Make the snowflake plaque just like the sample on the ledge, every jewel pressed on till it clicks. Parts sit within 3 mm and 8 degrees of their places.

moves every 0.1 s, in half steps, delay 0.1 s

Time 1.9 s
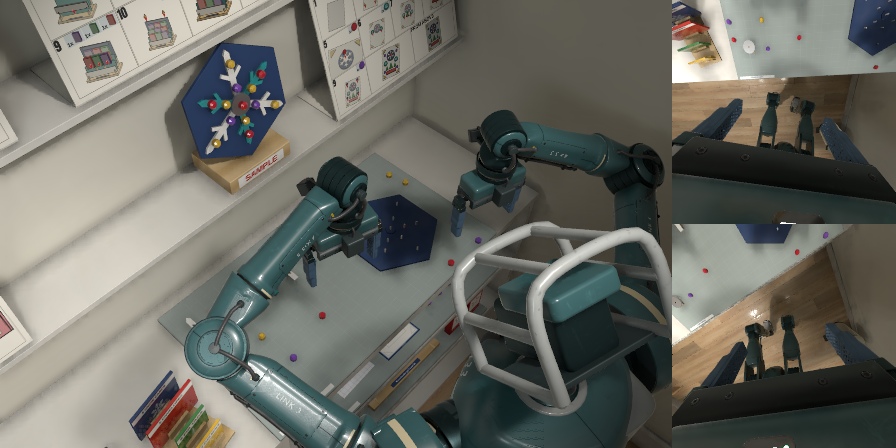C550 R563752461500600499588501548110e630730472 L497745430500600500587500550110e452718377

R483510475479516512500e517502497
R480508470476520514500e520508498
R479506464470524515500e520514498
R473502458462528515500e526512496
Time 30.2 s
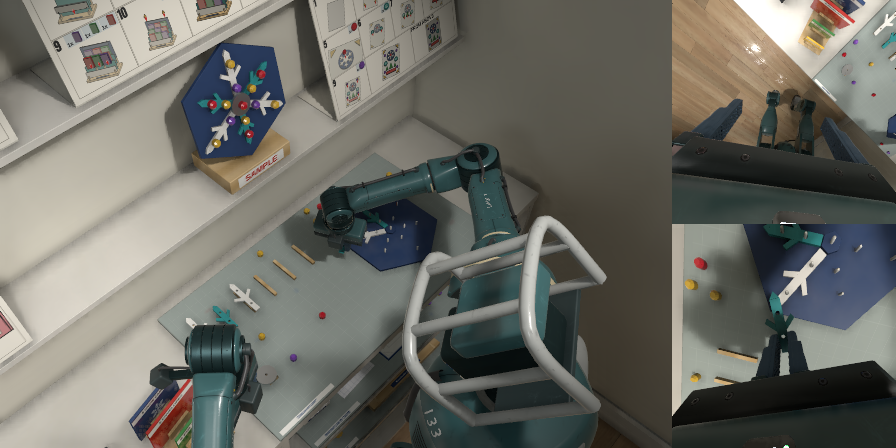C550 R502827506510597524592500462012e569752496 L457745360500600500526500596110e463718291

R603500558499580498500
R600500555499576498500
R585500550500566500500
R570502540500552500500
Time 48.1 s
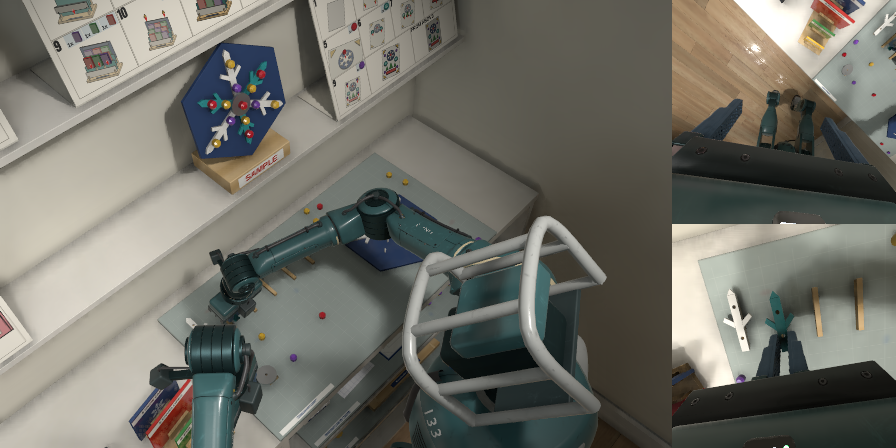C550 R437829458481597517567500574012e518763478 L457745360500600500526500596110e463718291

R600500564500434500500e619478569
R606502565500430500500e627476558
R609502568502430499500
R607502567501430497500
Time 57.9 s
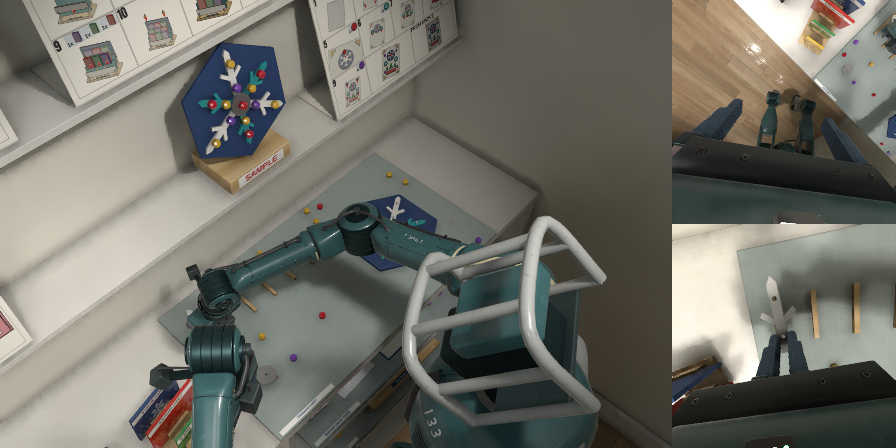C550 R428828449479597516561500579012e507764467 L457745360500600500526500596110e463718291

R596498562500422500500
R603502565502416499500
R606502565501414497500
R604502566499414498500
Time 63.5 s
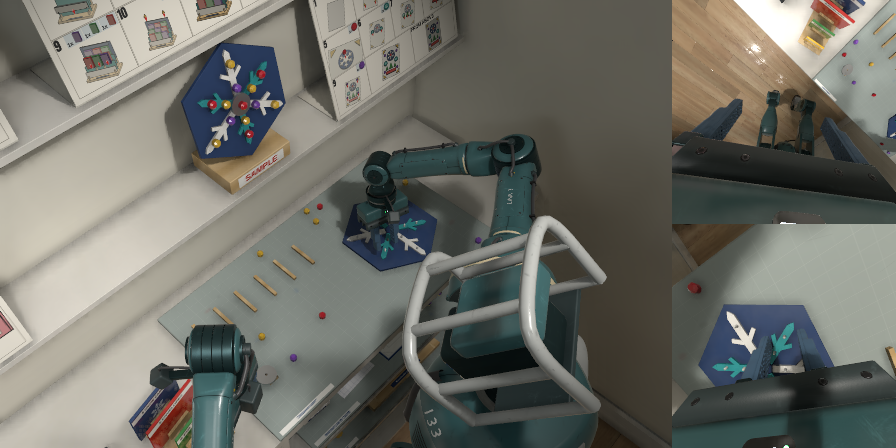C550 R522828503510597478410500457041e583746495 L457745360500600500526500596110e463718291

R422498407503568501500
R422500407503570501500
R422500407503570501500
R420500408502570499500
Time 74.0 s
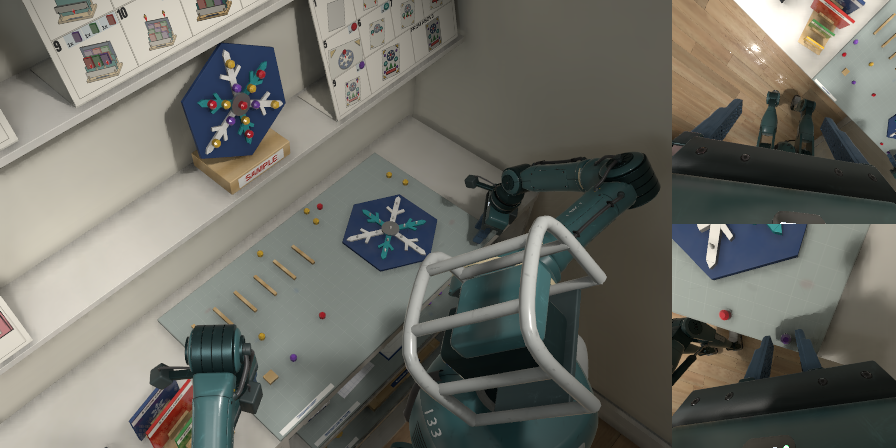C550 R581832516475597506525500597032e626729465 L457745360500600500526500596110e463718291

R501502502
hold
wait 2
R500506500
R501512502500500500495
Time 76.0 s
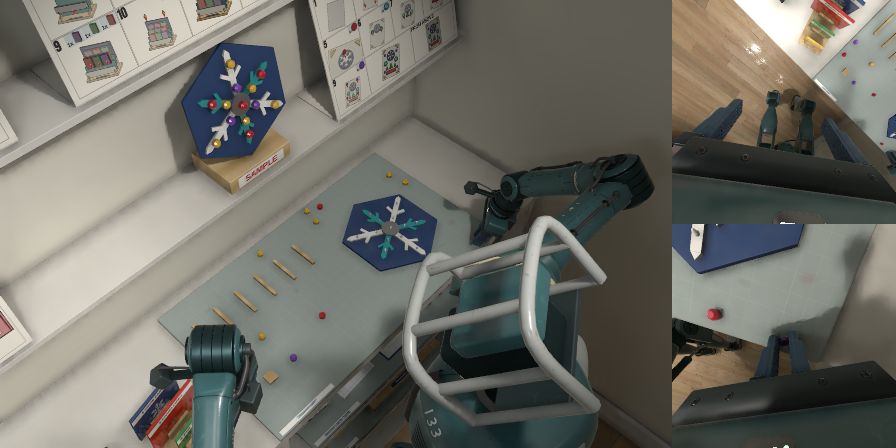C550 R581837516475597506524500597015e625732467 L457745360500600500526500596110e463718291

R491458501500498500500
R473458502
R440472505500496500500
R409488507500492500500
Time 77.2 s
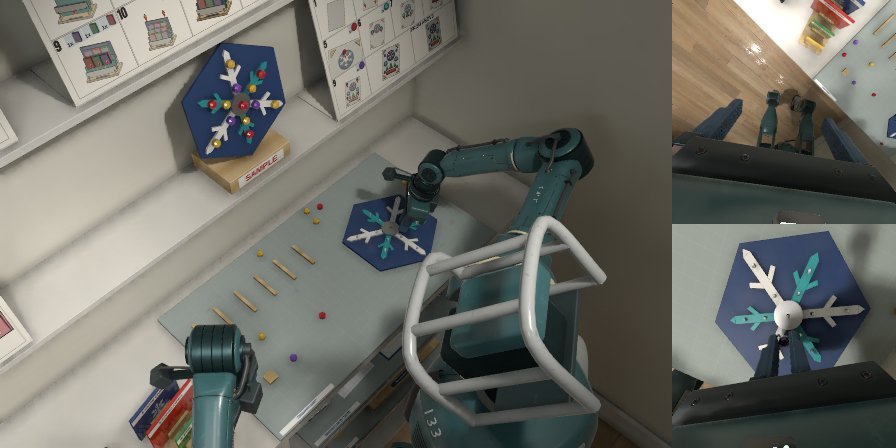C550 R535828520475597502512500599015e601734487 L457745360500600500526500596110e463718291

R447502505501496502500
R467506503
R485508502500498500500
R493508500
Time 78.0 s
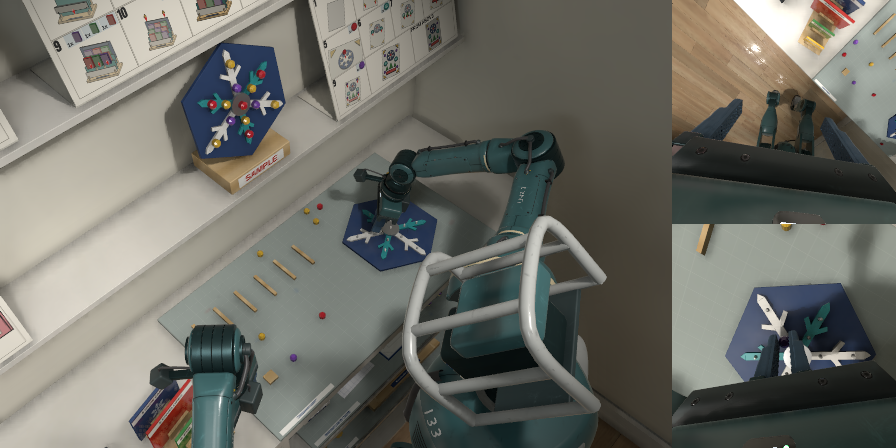C550 R519830521474597501507500600015e592740492 L457745360500600500526500596110e463718291

R500502500
R503506501
R503510501
R500512500
R500512500
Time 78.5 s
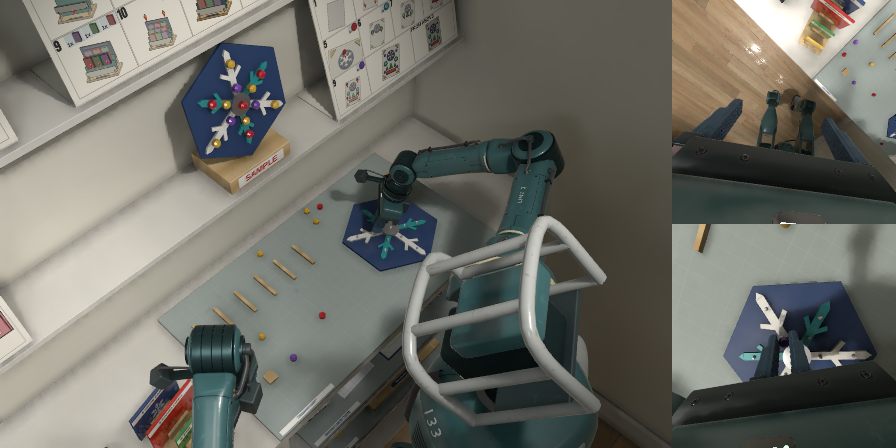C550 R519831521474597501507500600015e592740492 L457745360500600500526500596110e463718291

R500510500
R500510500
R500510500
R500512500
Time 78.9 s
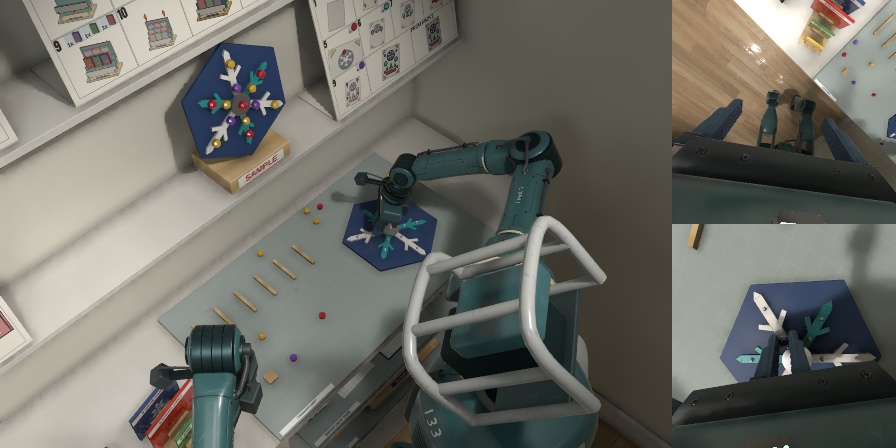C550 R519833521474597501507500600015e591741492 L457745360500600500526500596110e463718291

R500512500
hold
R503502501
R503500501
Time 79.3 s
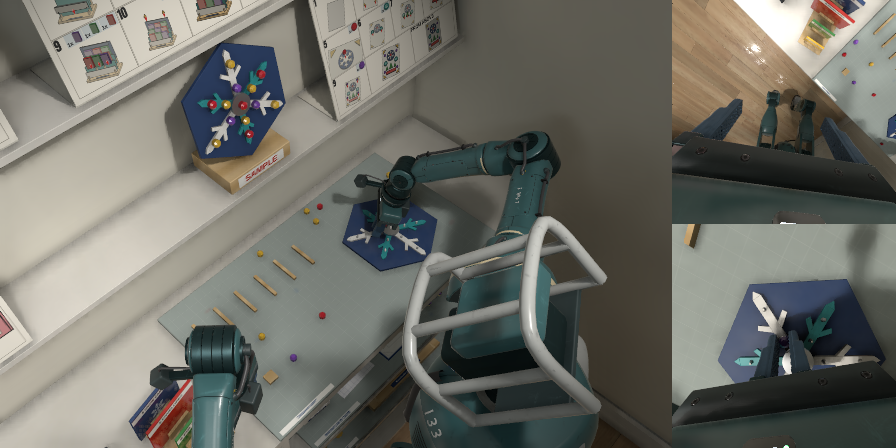C550 R519834521474596501507500600015e591741492 L457745360500600500526500596110e463718291

hold
hold
R501500502502500499515
R503500501502500499506
hold
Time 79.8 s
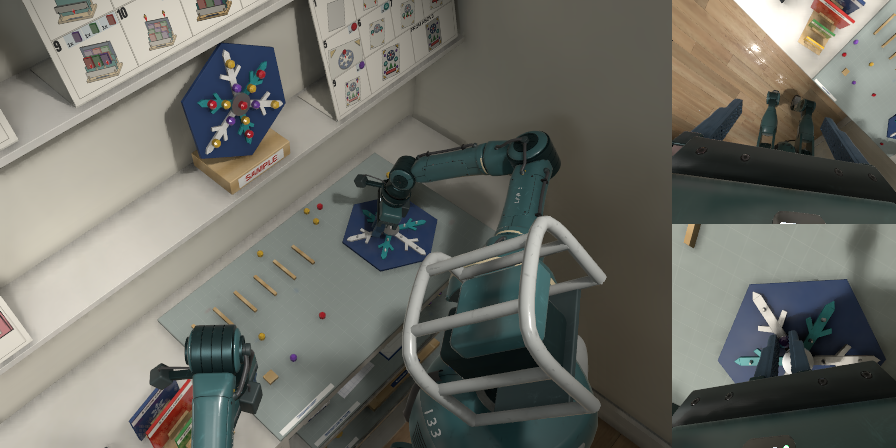C550 R519834521474597502507500600015e591741492 L457745360500600500526500596110e463718291

hold
hold
hold
hold
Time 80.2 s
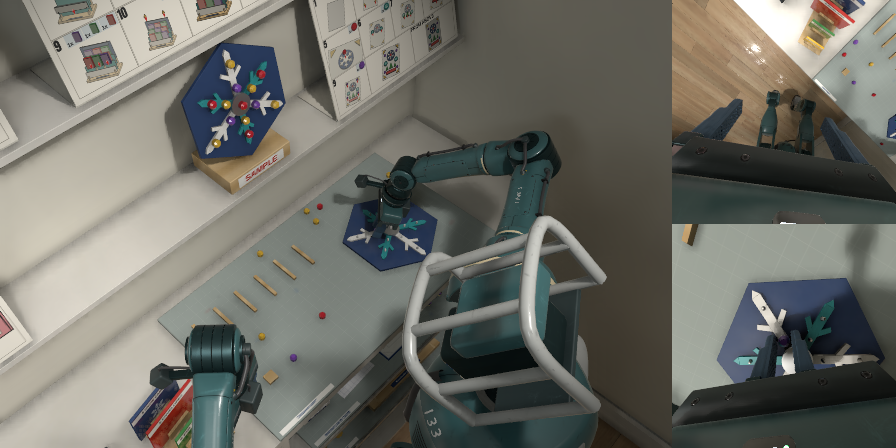C550 R519834521474597502507500600021e591741492 L457745360500600500526500596110e463718291

R497500499
hold
hold
hold
R500488500
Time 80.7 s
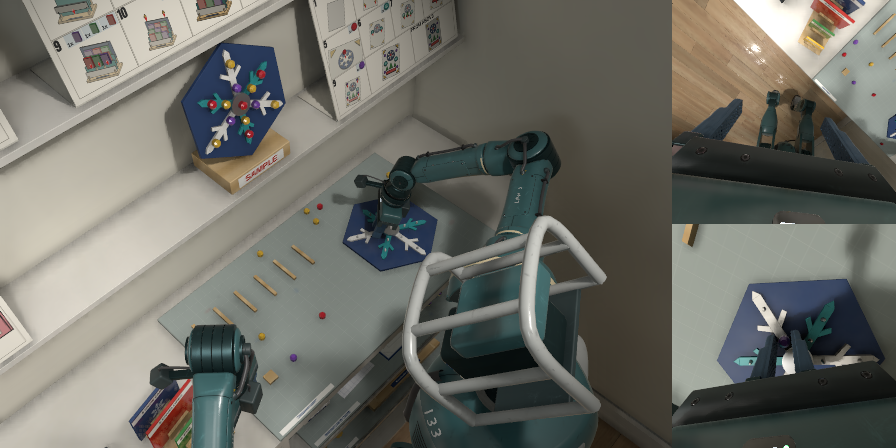C550 R519834521474597502507500600021e591741492 L457745360500600500526500596110e463718291

R500476500
R501470502500502500500
R504472507498506501500
R518482534498520501500
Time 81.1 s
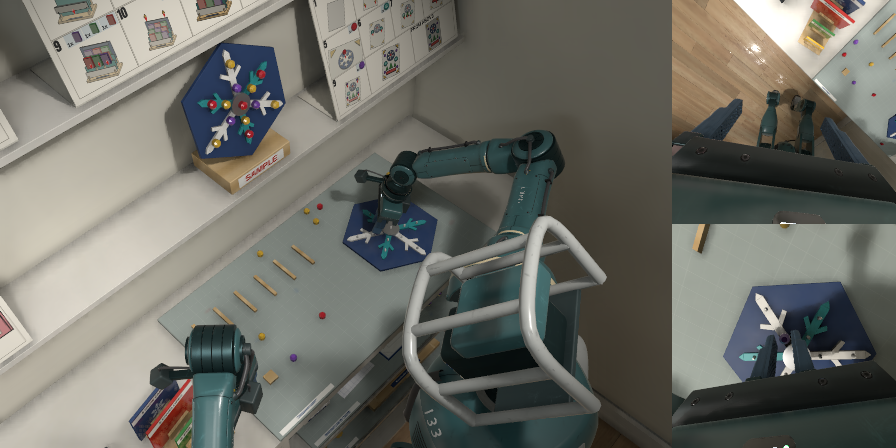C550 R519830521474597502508500600021e592740492 L457745360500600500526500596110e463718291

R531492565500540500511
R544500595500558500500
R552502613500572500500
R558502622500576500500
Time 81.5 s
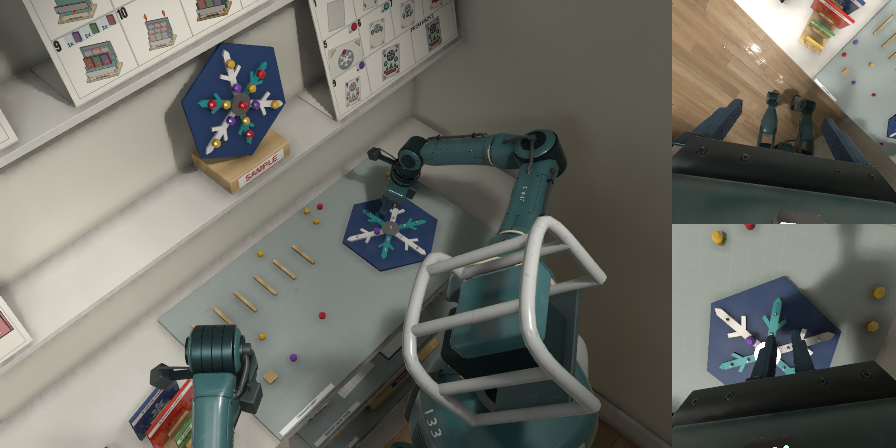C550 R525828534475597509534500594021e593739491 L457745360500600500526500596110e463718291

R556502620500576500500
R549508603500564500500
R538514580500550500500
R524518549500532500500
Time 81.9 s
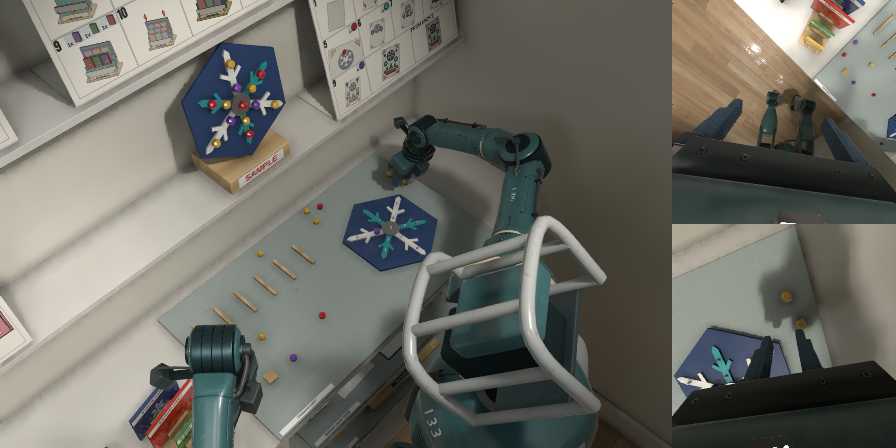C550 R536829558483597520577500564032e587743494 L457745360500600500526500596110e463718291

R510518522502514499500
R504512507502504499500
R502506503
R500502500500500500500
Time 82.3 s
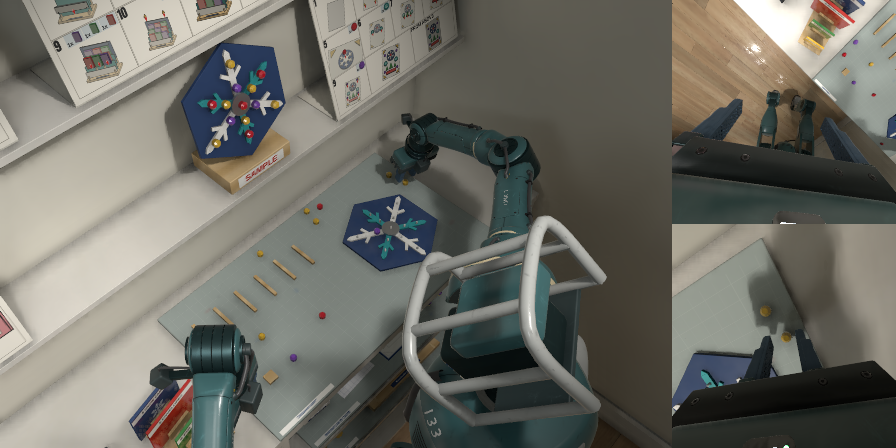C550 R540832565486597522586500551032e583747495 L457745360500600500526500596110e463718291

hold
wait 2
R501506502
R501514502500500500495
R500520500
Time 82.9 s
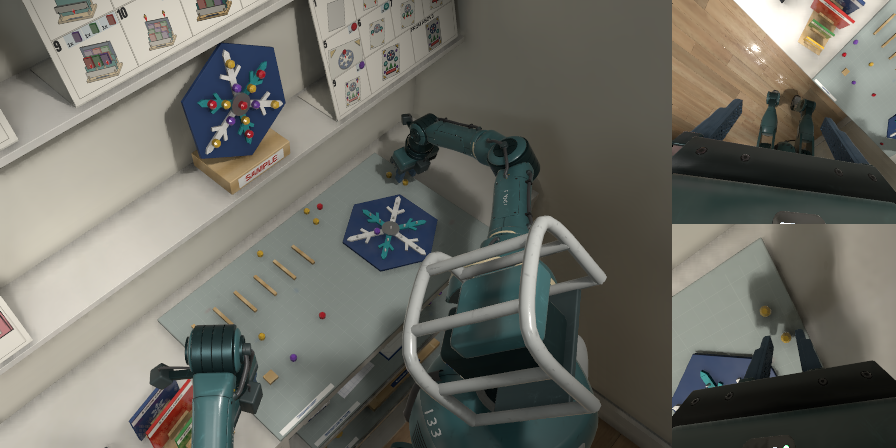C550 R540832565486597522586500552032e582747495 L457745360500600500526500596110e463718291

R500522500
R500518500
R500512500
hold
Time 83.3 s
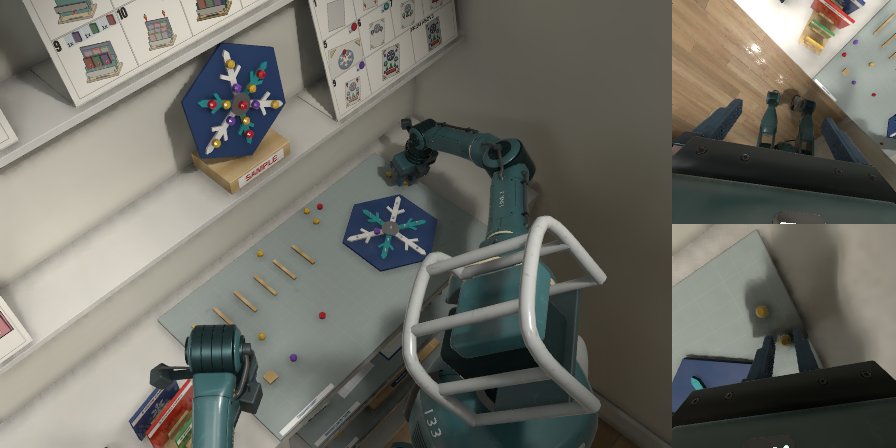C550 R540837565487597522586500552027e580749495 L457745360500600500526500596110e463718291

hold
R500500500500500500473
hold
hold
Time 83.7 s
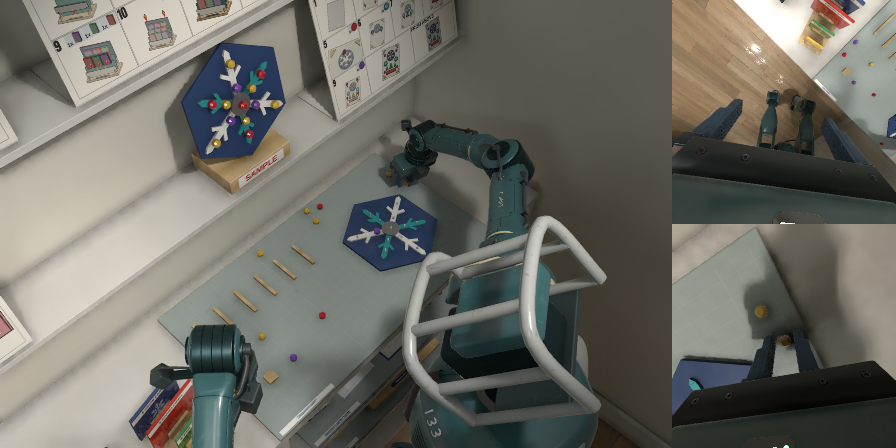C550 R540837565487597522586500552024e580749495 L457745360500600500526500596110e463718291

hold
hold
hold
R500484500
R499468498500502500500
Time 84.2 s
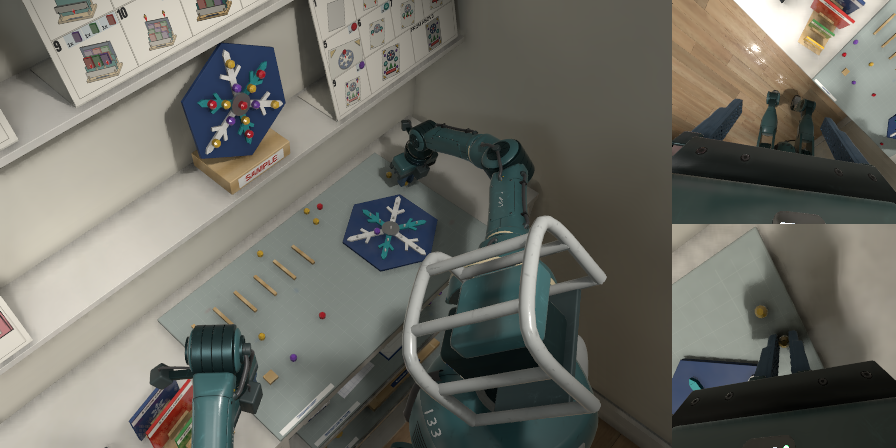C550 R540837565487597522586500551015e580749495 L457745360500600500526500596110e463718291

R498456489500506500500
R494456474500512500500
R483470440500526500500
R474486409500540500500e545474485
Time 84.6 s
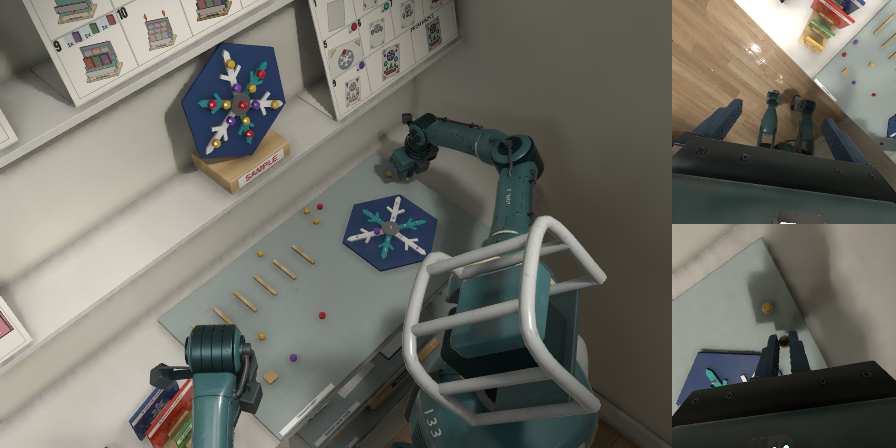C550 R539829563488597523588500548015e585745494 L457745360500600500526500596110e463718291

R470496390498550501500e537482488
R467500385498552501500
R466502383498552501500
R471502387497552499500
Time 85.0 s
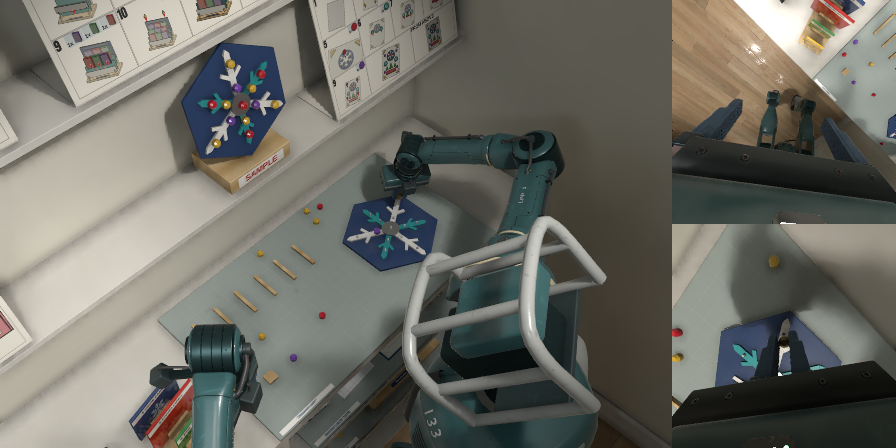C550 R534827544494596526598500521015e593740492 L457745360500600500526500596110e463718291

R474500404497546499500
R479502422498536501500
R484506445498526501500
R489510465500516500500
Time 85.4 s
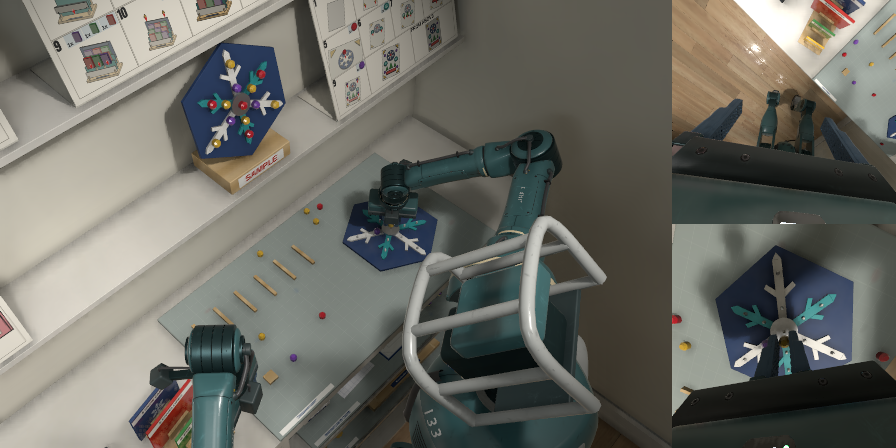C550 R528827520504596526599500484015e591740492 L457745360500600500526500596110e463718291

R494510482500508500500
R499510494
hold
R500504500
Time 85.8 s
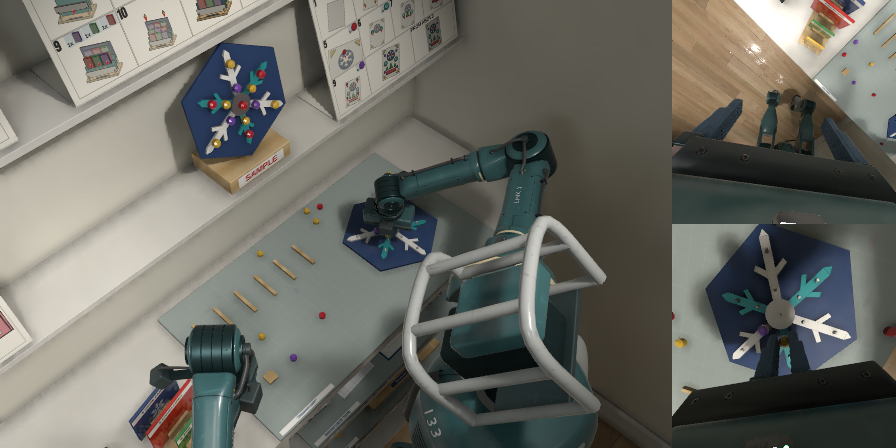C550 R526829515506596526597500476015e590742493 L457745360500600500526500596110e463718291

hold
hold
hold
R500502500
R501506502
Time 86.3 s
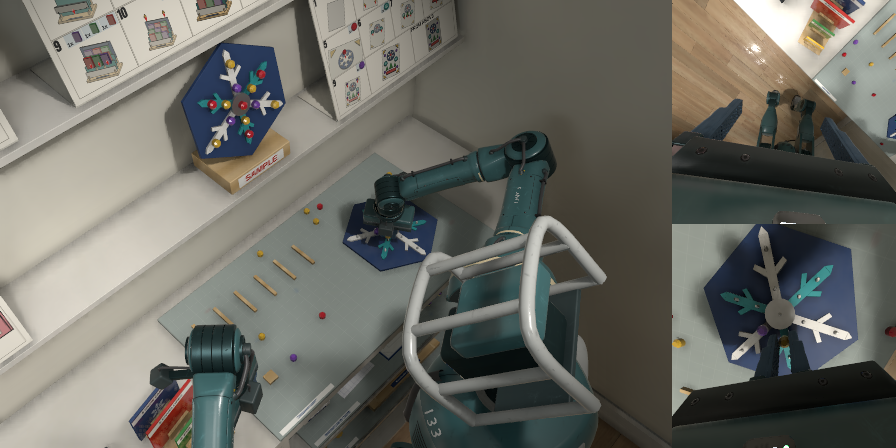C550 R526830515506597526597500476015e589742493 L457745360500600500526500596110e463718291

R501510502
R501510502
R500510500
R500510500
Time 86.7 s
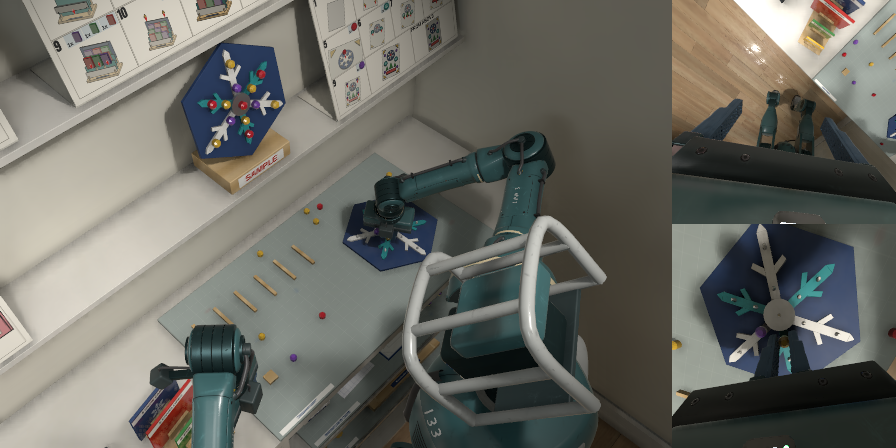C550 R527832516506597525597500476015e589742493 L457745360500600500526500596110e463718291

R500510500
R500510500
R500510500
R500510500
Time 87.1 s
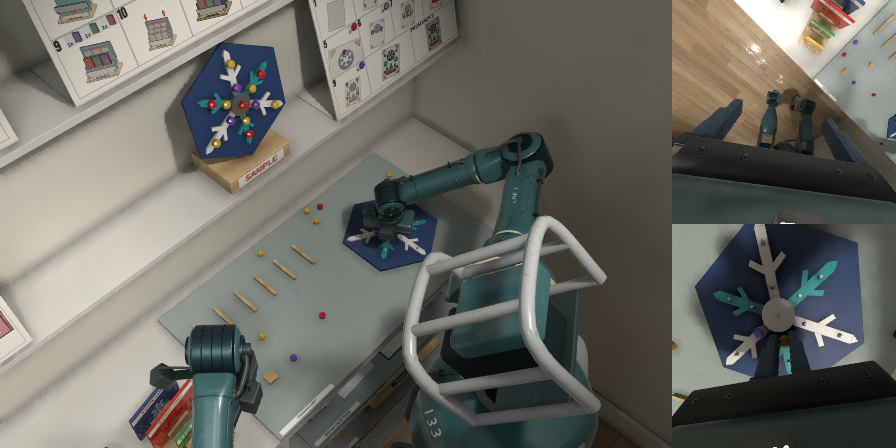C550 R527834515506597526597500476015e588743493 L457745360500600500526500596110e463718291

hold
R500502500
hold
R500500500
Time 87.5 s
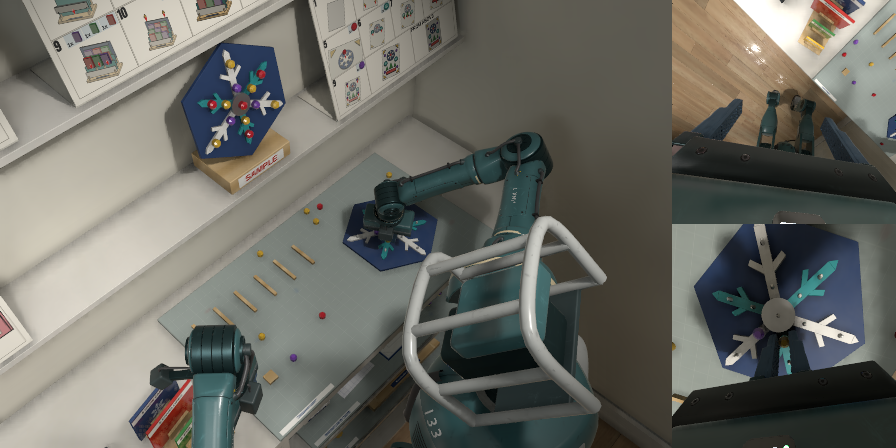C550 R527834515506596526597500476015e588743493 L457745360500600500526500596110e463718291

hold
hold
R500500500500500500514
R500500500500500500506
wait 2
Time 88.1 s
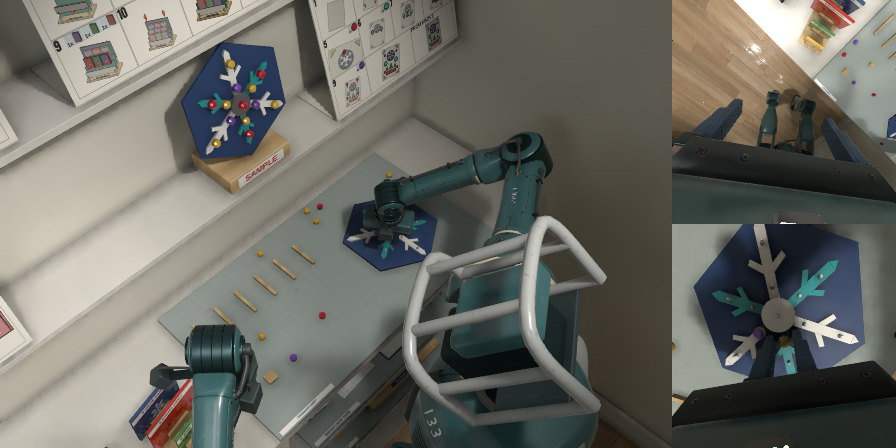C550 R527834516506596526597500476028e588743493 L457745360500600500526500596110e463718291

hold
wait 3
R500490500
R500478500
R500472500
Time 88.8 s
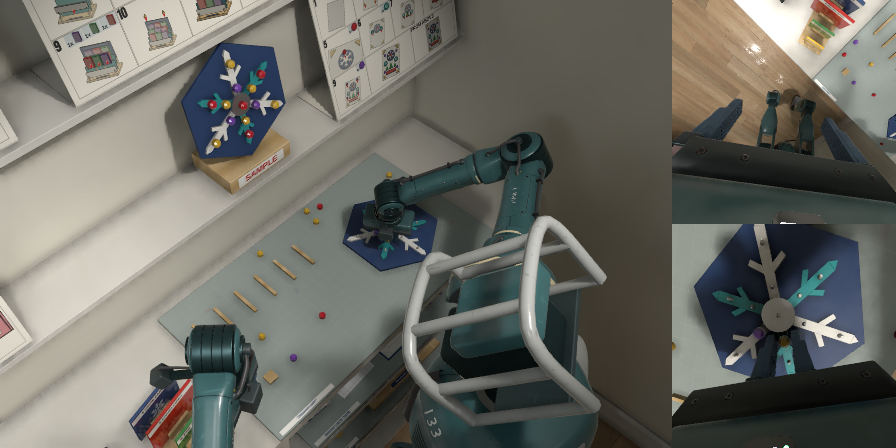C550 R527834515506597525597500476021e588743493 L457745360500600500526500596110e463718291

R497472495500498500500
R482482473500490500500
R462492448500480500511
R444498424499472498500
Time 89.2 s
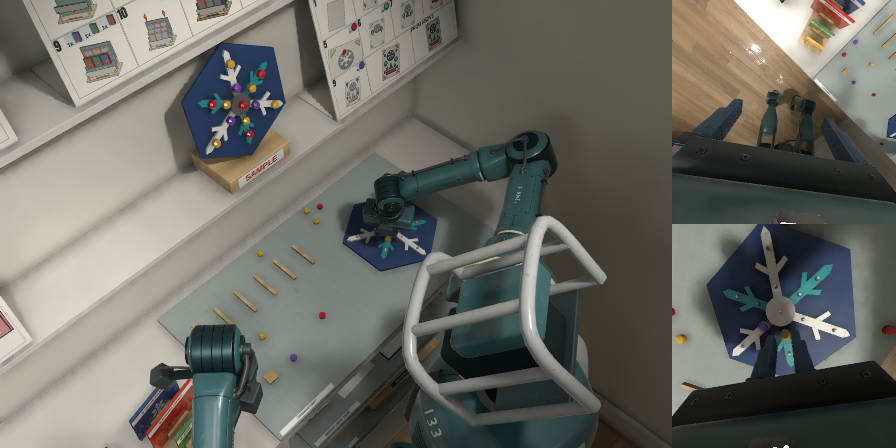C550 R526828514506596526597500478021e589741493 L457745360500600500526500596110e463718291

R435500408499466498500
R428500401500462500500
R427500399500462500500
R427500399500462500500
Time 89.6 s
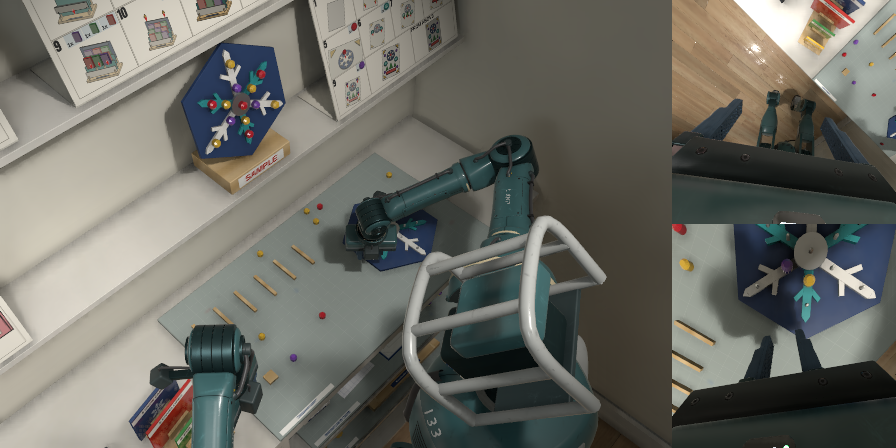C550 R512828495499597526600500503032e581747495 L457745360500600500526500596110e463718291

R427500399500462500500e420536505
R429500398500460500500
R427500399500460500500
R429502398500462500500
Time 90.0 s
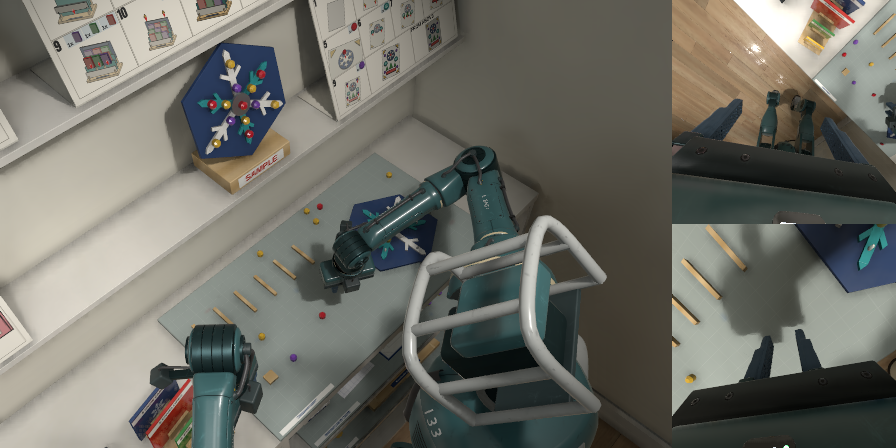C550 R496828473492597525595500532032e564756496 L457745360500600500526500596110e463718291

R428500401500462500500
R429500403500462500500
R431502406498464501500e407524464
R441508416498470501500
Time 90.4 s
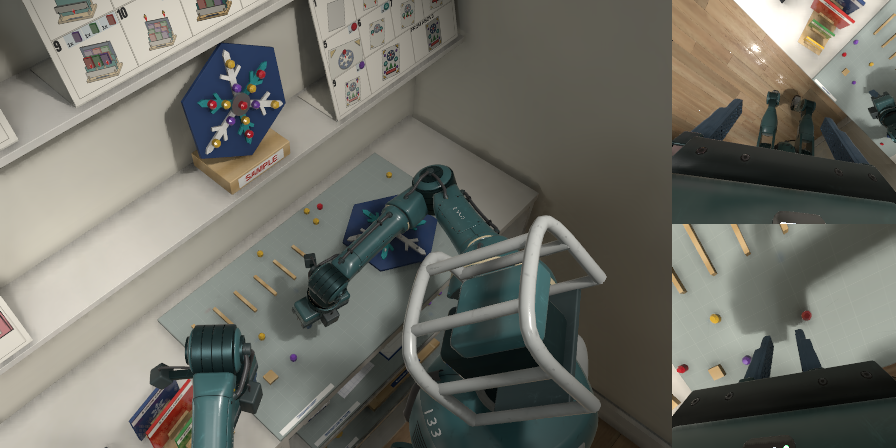C550 R481828451486597522582499557032e543764491 L457745360500600500526500596110e463718291

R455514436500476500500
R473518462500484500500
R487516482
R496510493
